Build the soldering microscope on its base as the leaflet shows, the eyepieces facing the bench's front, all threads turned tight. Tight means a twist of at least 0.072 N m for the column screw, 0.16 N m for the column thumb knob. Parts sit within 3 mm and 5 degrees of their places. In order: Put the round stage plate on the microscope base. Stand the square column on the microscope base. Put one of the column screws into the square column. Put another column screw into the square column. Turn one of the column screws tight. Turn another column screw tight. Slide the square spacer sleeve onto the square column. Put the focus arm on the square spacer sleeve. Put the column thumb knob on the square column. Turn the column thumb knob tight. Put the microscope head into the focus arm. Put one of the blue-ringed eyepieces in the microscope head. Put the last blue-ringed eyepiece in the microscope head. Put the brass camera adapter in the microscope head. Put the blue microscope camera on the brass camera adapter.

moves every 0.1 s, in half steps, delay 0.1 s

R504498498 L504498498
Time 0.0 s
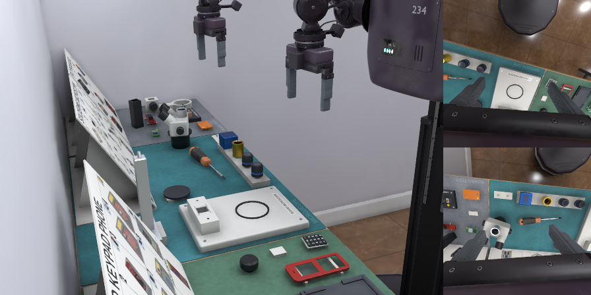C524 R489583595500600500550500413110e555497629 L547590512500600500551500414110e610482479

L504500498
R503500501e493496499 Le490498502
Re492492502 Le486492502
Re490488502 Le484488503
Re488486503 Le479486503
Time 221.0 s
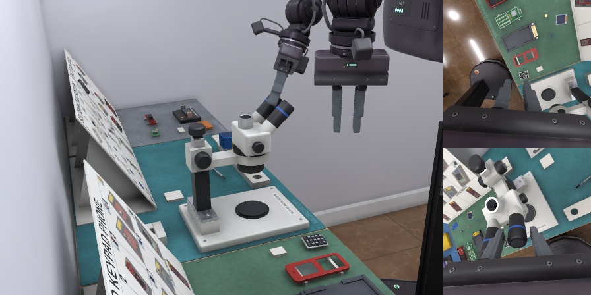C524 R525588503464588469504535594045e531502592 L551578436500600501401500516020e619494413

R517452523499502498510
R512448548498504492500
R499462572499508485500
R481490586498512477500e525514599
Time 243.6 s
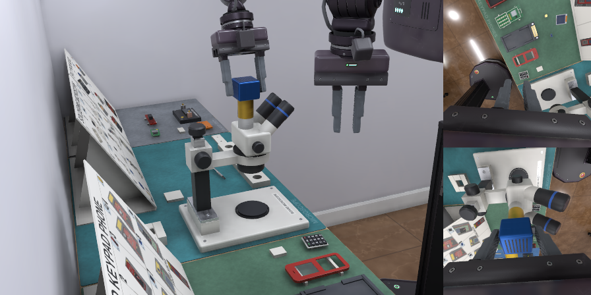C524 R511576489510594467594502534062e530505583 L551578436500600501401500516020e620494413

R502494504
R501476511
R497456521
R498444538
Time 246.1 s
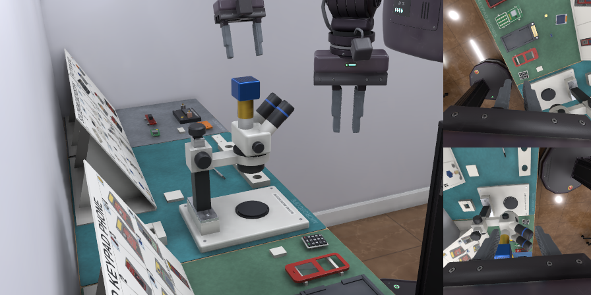C524 R512565526510594467594502534062e539499616 L551578436501600501401500516020e619494413

hold
hold
hold
hold
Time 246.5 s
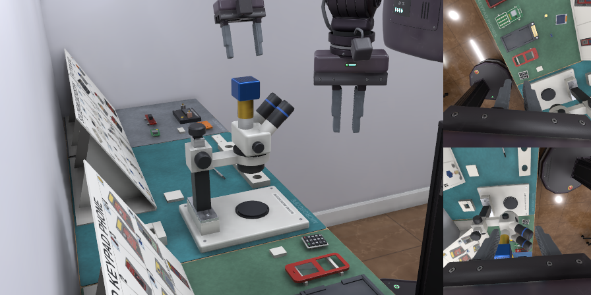C524 R512565526510594467594502534062e539499616 L551578436501600500401500516020e619494413

done
